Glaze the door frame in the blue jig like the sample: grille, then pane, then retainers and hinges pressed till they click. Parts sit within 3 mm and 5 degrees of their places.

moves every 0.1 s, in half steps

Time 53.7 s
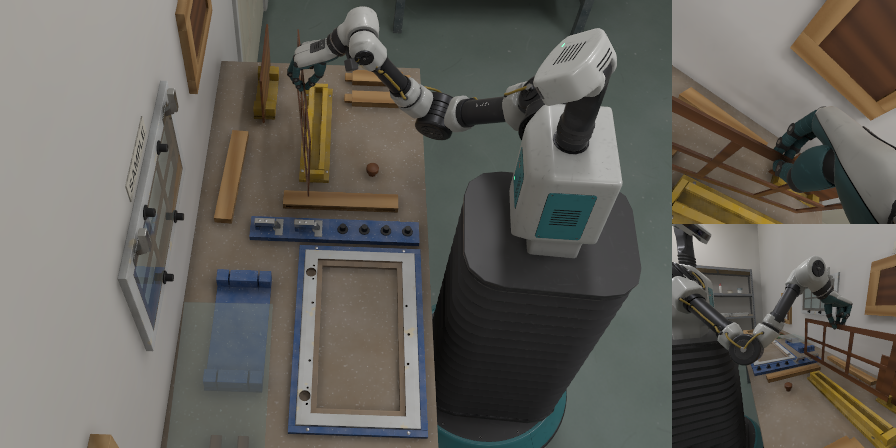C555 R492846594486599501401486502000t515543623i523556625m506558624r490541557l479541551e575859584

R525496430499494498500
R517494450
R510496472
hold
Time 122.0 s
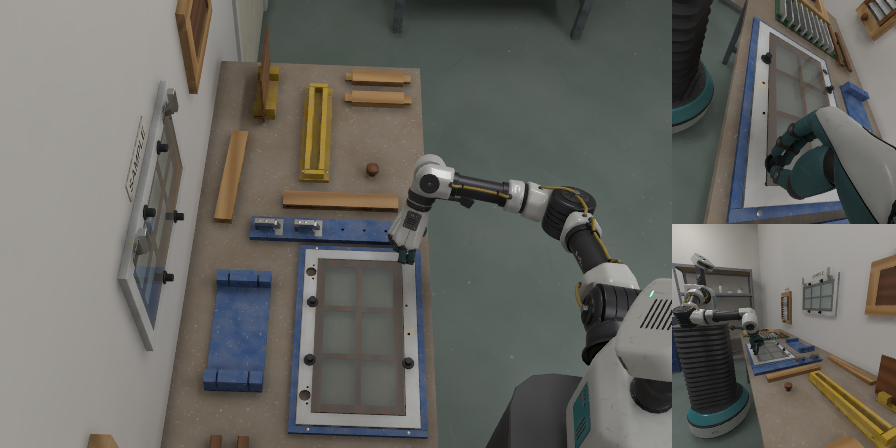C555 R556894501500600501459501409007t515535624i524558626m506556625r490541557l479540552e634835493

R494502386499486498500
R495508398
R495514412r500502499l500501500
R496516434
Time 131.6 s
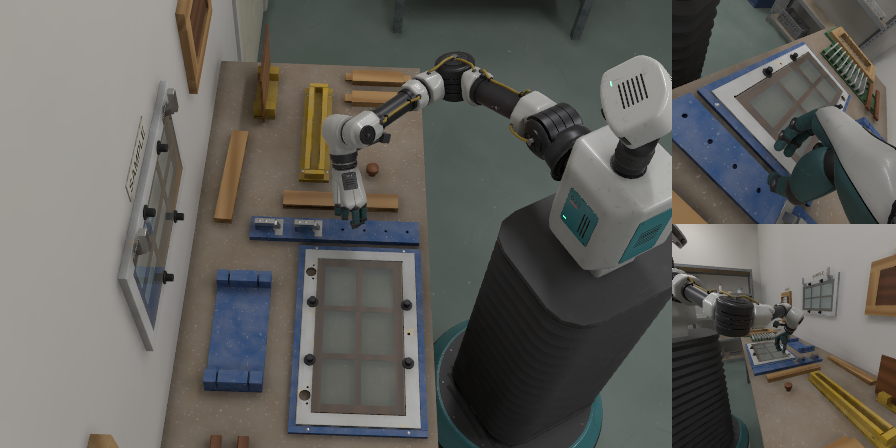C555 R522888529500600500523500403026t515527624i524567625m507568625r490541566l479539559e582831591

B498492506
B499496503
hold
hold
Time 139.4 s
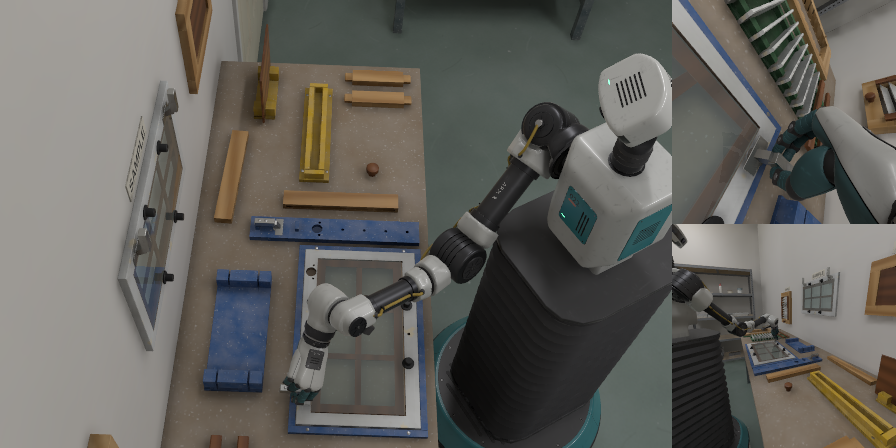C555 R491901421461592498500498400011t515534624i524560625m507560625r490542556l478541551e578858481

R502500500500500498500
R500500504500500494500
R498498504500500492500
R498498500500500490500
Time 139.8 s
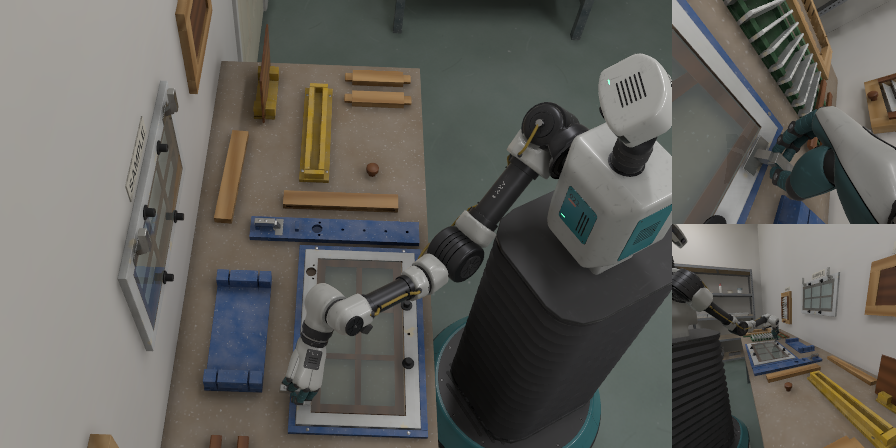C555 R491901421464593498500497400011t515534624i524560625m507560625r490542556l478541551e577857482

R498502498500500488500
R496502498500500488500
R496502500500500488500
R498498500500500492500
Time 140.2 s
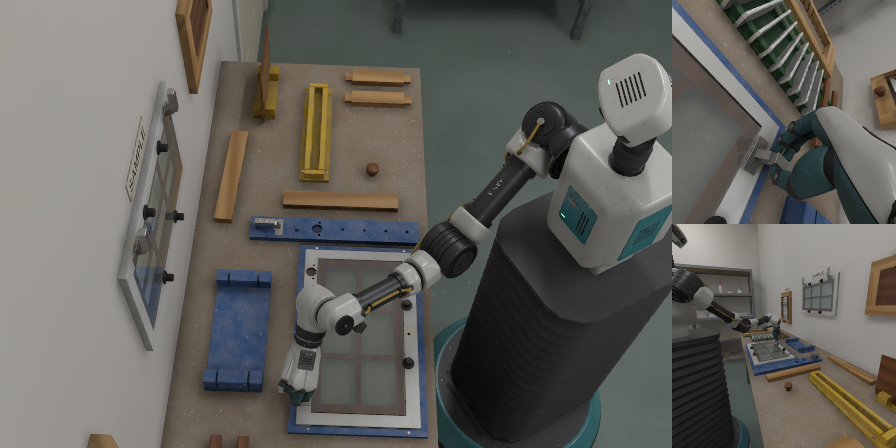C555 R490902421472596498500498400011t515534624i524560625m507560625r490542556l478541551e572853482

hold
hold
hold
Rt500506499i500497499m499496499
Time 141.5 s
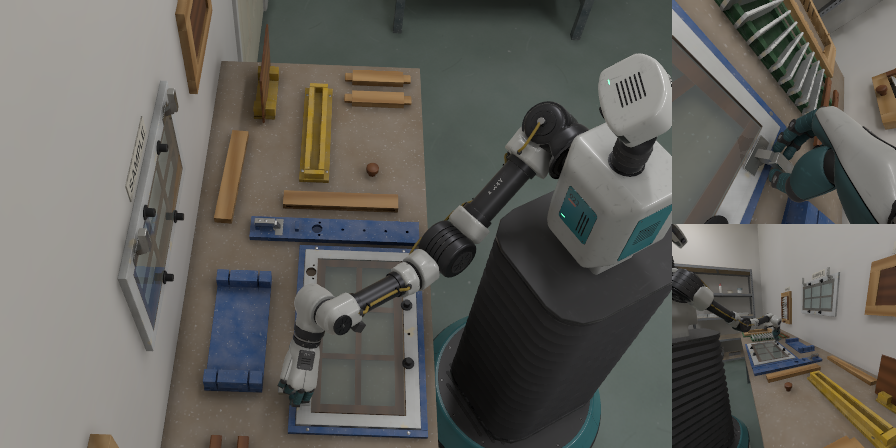C555 R490903421473596498500498400018t515530624i524564625m506564625r490541559l478540554e571852482

R516496500498504492500t500499500
R516498500498504490500r500499505l501499504
R516502500500502492500r500500502
R514506500r500500502l500500502
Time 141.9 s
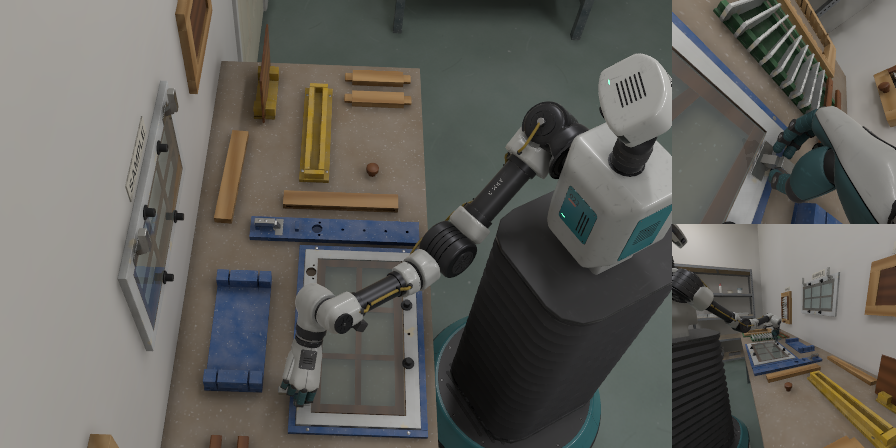C555 R493903421478598497498496400019t515529624i524564625m506564625r490540565l479539558e572853482

R512506500
R508504500
R506502500
hold
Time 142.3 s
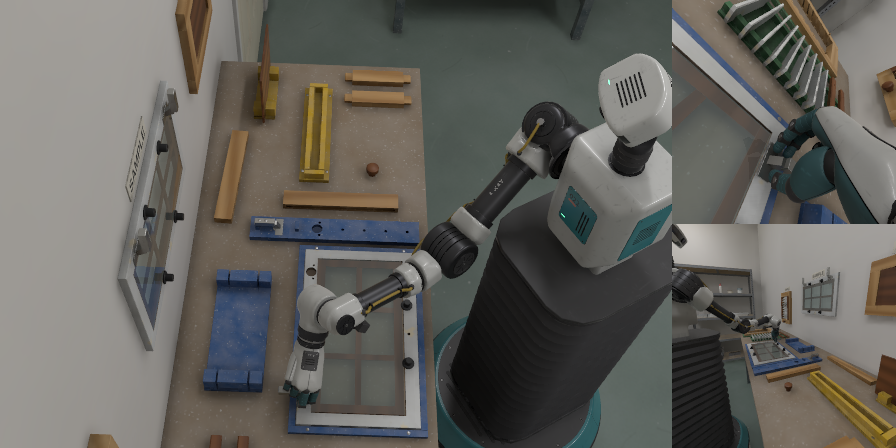C555 R494904421479598497497497400019t515530624i524564625m506564625r490540566l478539560e573854482

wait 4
R504496500
hold
hold
hold
R504500500
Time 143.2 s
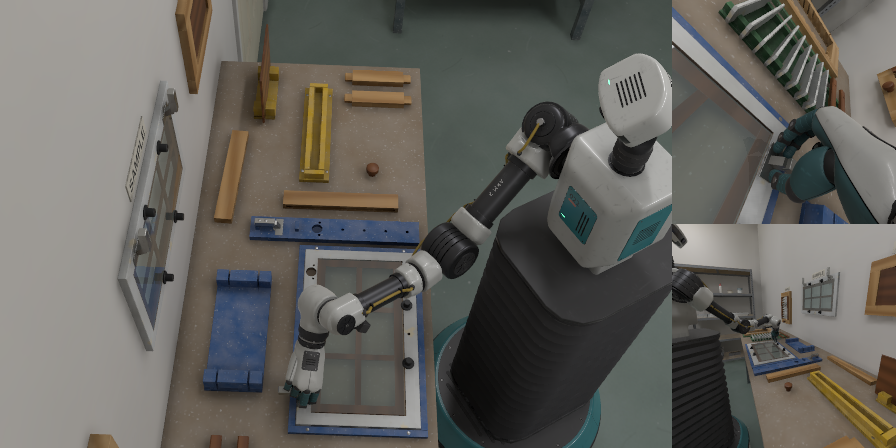C555 R495905421479598497497497400019t515530624i524564625m506564625r490540566l478539560e573854482

R504506500
R504510500
R504516502
R504522502i500501501
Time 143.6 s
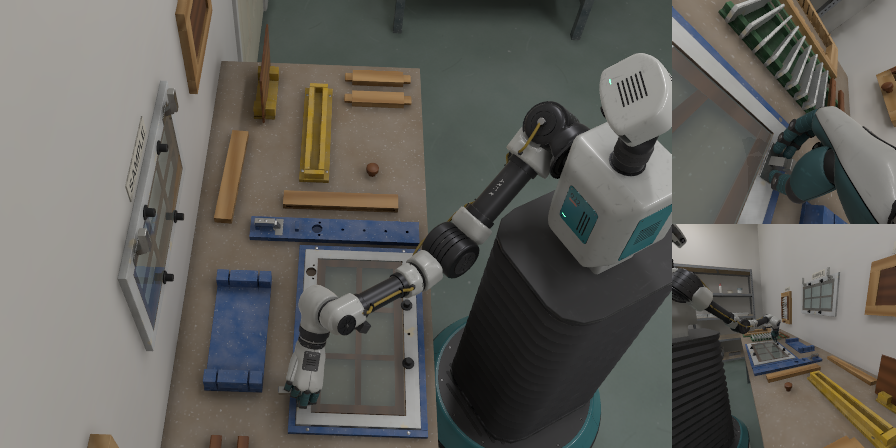C555 R495905421478598497497496400020t515529624i524563625m506564625r490540566l478539560e573854482

R506528504i500502501
R506532504
R506538506
Rt502501500
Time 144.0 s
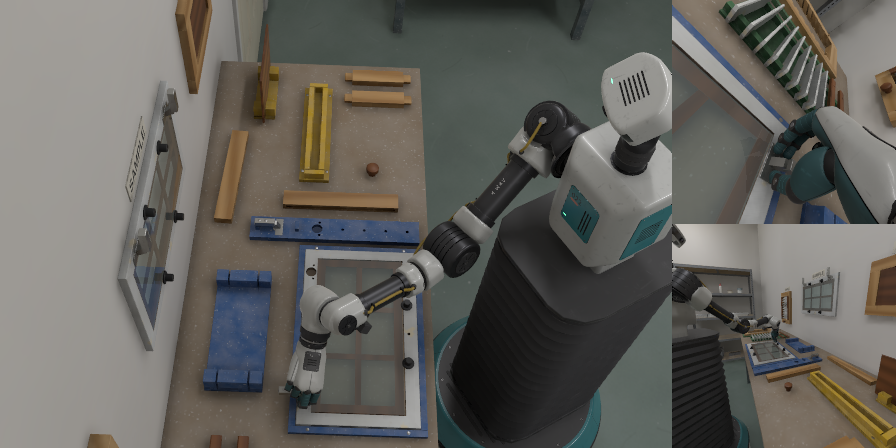C555 R495905421477597496497495400020t514529624i523563625m506564625r490540566l478539560e573854482

R504538506i501503501
Rt502501501i501503501
Ri501504502
Rt502501501
Rt502497501i501507502m500503500
R504536504i501508501
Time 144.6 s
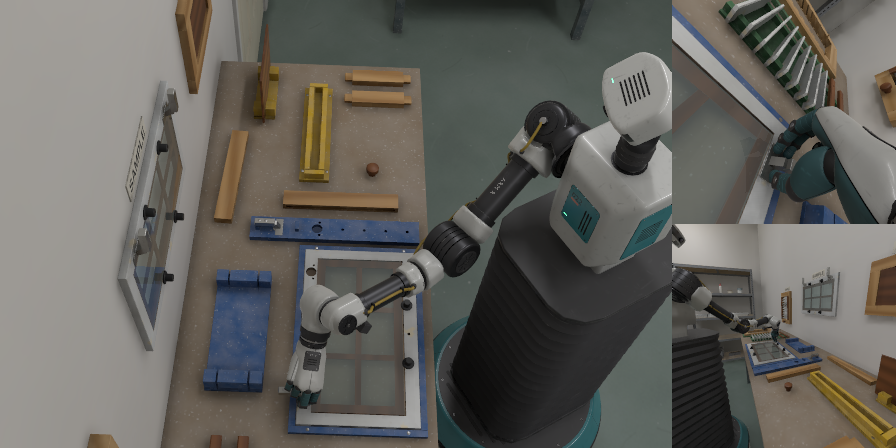C555 R495905421477597496497495400020t514529625i523563625m506565625r490540566l478539560e573854482

R504532504t503496500i501509501
R504526504i501510501
R504516502t503494501
R504508502t503494501i501510502
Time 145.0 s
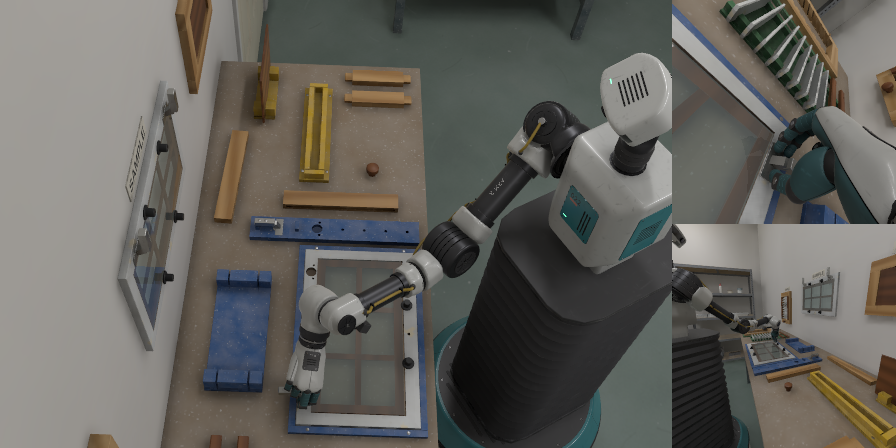C555 R495905421478598497498496400021t514530624i523565624m506567625r490540566l478539560e573854482

R504498500t503493501i501510502
R504486500t503492501i501510502
R504474498i501509501
R502458498t499500500i500502500
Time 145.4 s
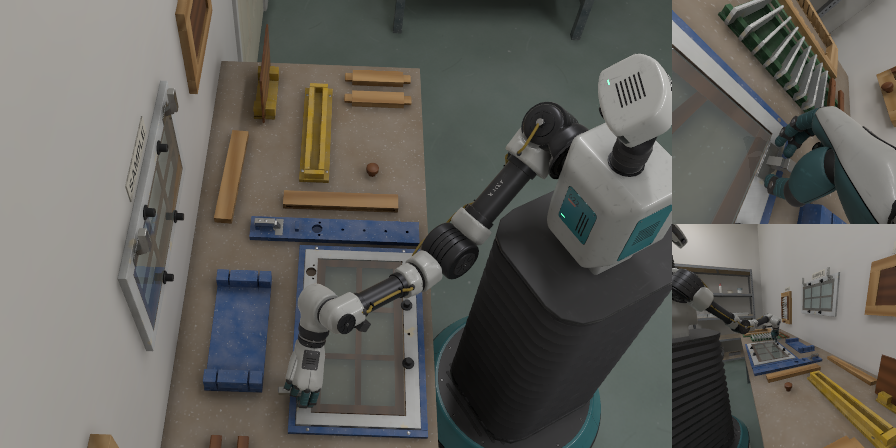C555 R495903421479598497498497400034t518522625i524575626m506567625r490540566l478539560e573854482

R502448502t498503500i500495499
R500448518i499493499
R496452538i499494499
R488460570t499501500
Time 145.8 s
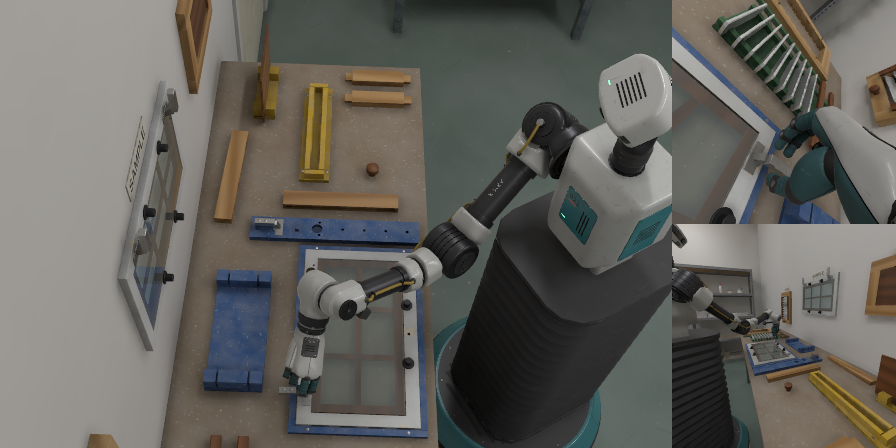C555 R494895424479598497498497400027t516525625i524569625m506567625r490540566l478539560e573855483

R484468594
R481482612502500502500i500499500
R481490618
R481496620502500502500
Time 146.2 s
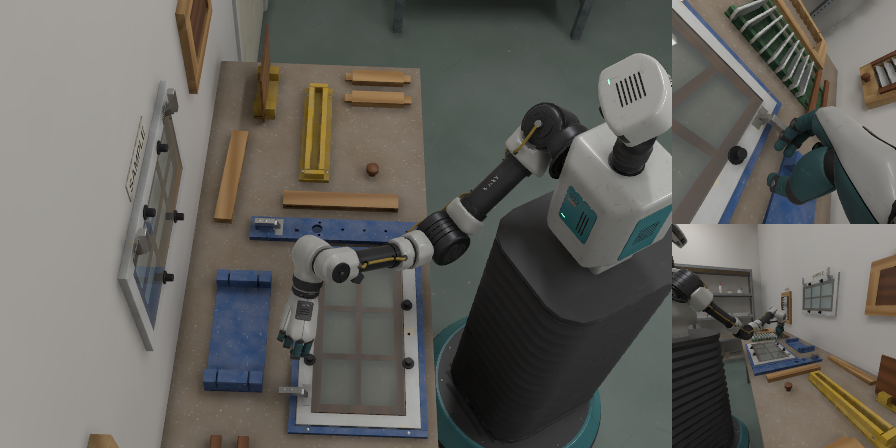C555 R490891446477597498497497400026t515526625i523567625m506567625r490540566l478539560e571861495

R479496620
R479498620
R479496620502500502500
R481498620
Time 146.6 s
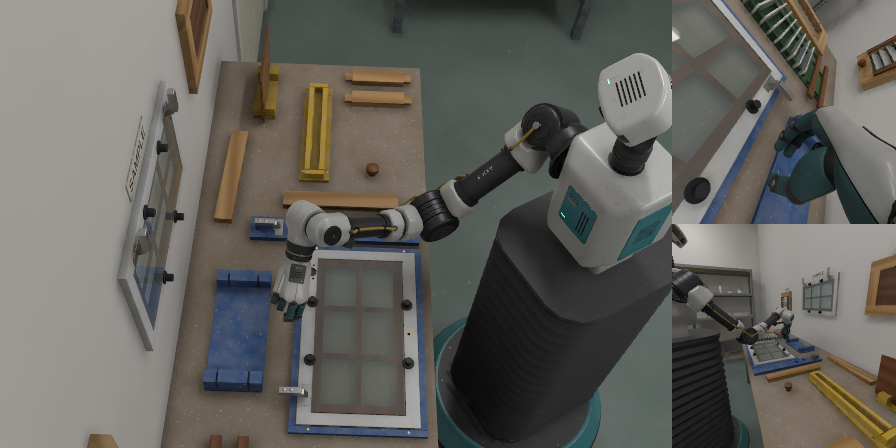C555 R485891469476597498497498400026t515526625i523567625m506567625r490540566l478539560e568865512

R481496620502500502500
R479496620
R479496620
R479496620502500502500
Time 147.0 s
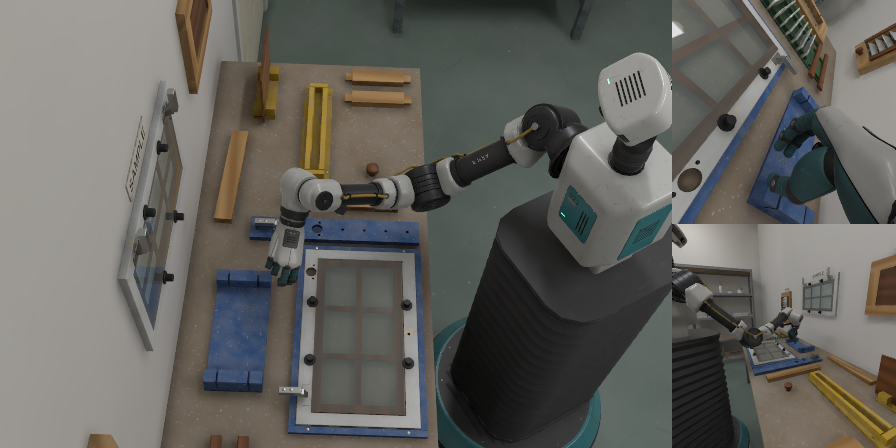C555 R481891492476597499498498400026t515526625i523567625m506567625r490540566l478539560e565864531

R481498620
R481498618
R479496618
R481498614502502502500
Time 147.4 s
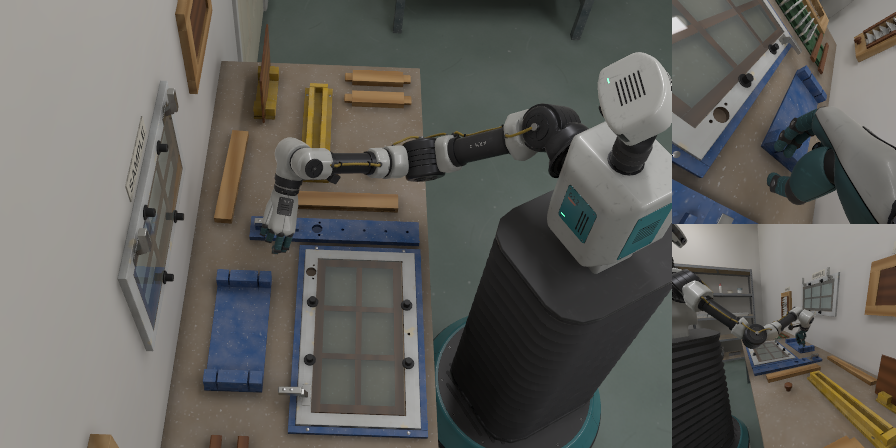C555 R477891514475597500498499400026t515526625i523567625m506567625r490540566l478539560e564858548

R480502608
R486510590502500502500
R488512576
R492510552
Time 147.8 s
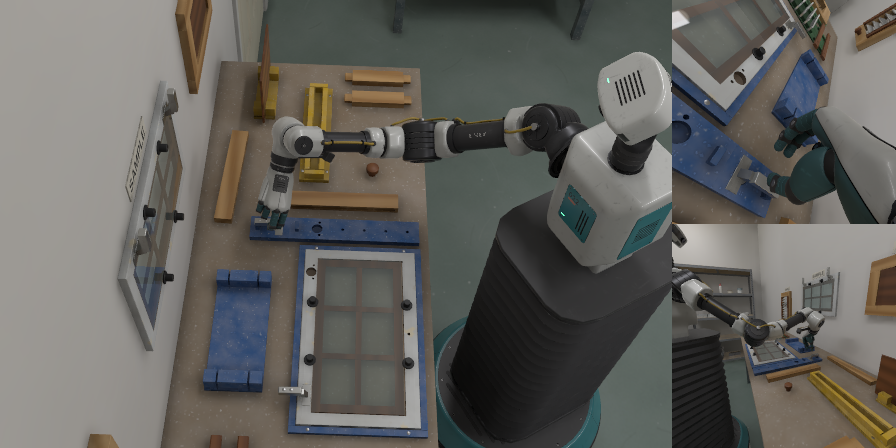C555 R474893531474597501497500400026t515526625i523567625m506567625r490540566l478539560e563852557

R496506534
R500502514
hold
hold
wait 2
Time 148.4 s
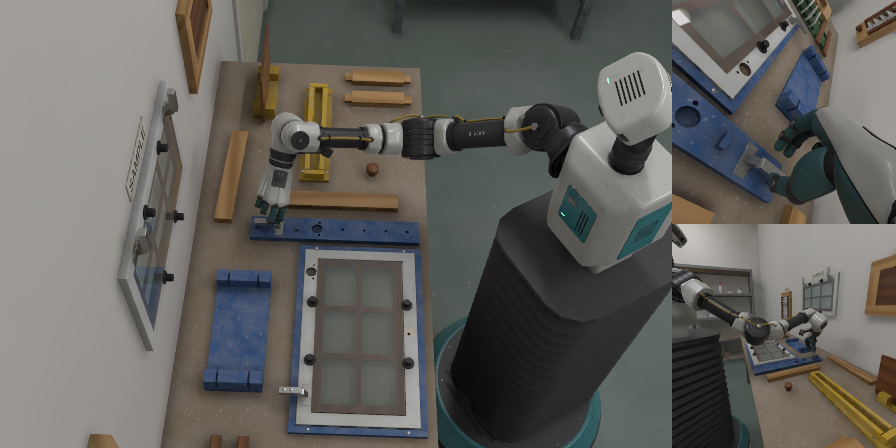C555 R473894534474597501497500400026t515526625i523567625m506567625r490540566l478539560e562851558

R494510500
R488524500
R490532500
R498530498t500506500i500496500m500495500
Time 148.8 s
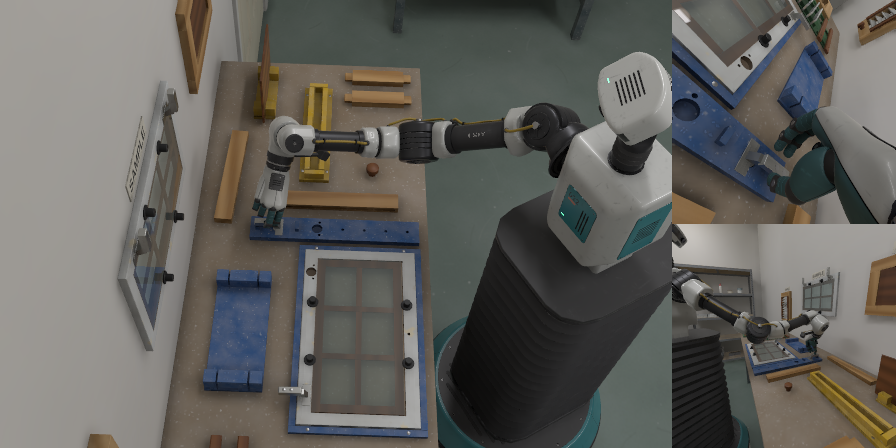C555 R471897534474597501497500400026t515526625i523567625m506567625r490540566l478539560e560850555

R502524500
R504518500t500506500i500496500m500495500
R504510500t500505500i500496500m500495500
Rt500505500i500496500m500495500
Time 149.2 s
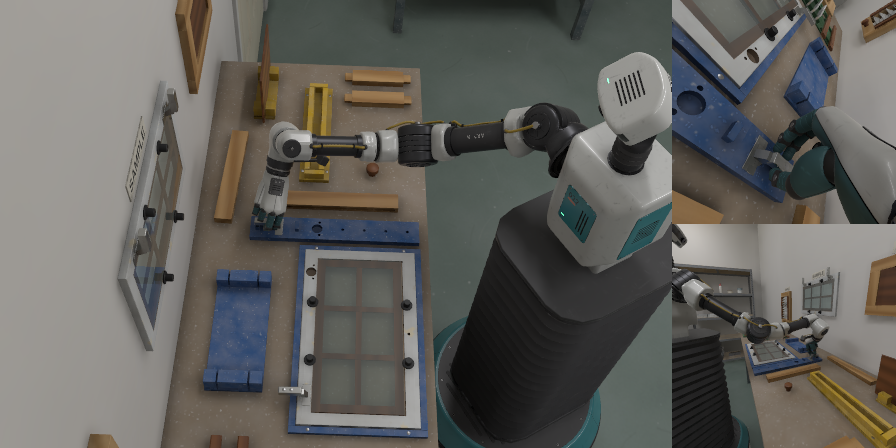C555 R471903534474597501497500400015t515532625i523563625m506562626r490540566l478539560e560851553

Rt500505500i500496500m500499500
Rt500503499i500499500m500498499
Rt501509497i500498499m500496498r500500499l501500499
Rt501514495i499495498m499493497r500500497l501500497
Rt501515495i499493498m499492497
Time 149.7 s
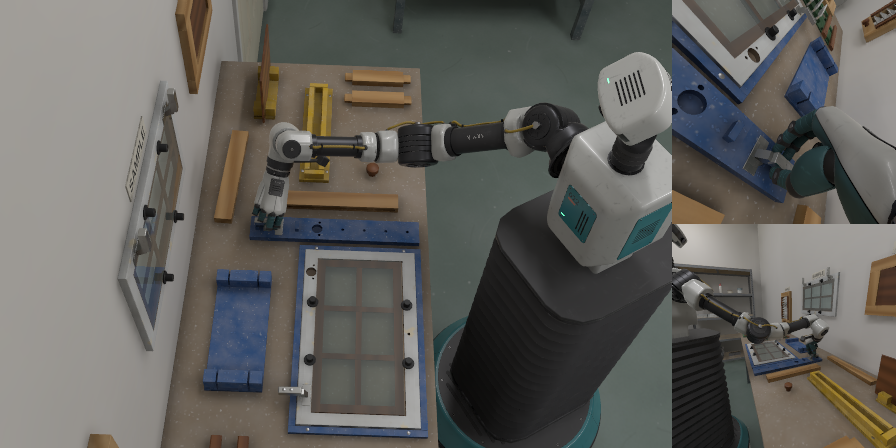C555 R471903534474597501497500400012t515534625i524561625m507561626r490540565l479539559e560851553

Rt501515495i499493498m499491497r500500497
R504492498r500500497l501500498
R504486498l501501498
R504478498r500500497l501501498
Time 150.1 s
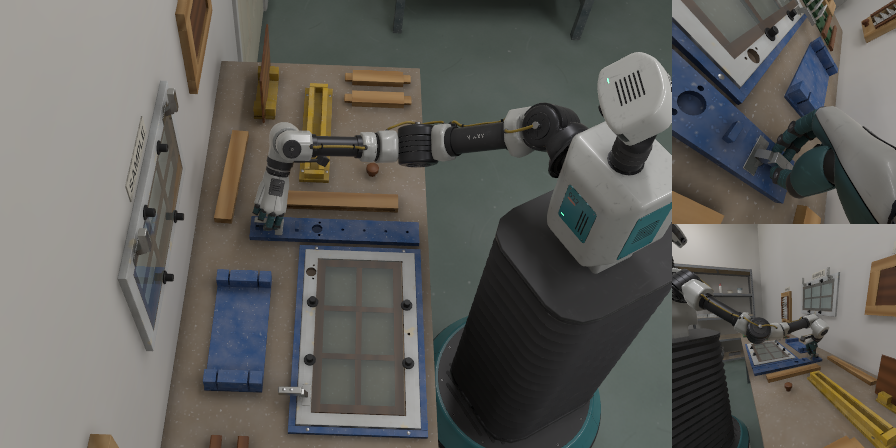C555 R471903534474597501497500400011t515534624i524561625m506560626r490540562l479539556e560851553

R508468492500500502500r500501497l500500498
R516458482
R528450462500500502500m500492496r500501497l500500498
R544448442500500504500
